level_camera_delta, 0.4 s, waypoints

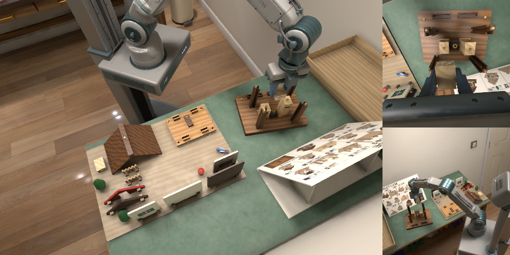R 252 632 484, 0 100 -1, 98 0 20, 34. Base. Camera 841, -5 87 49, 100 6 0

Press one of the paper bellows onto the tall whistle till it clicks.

R565540536501506500490 B500500500
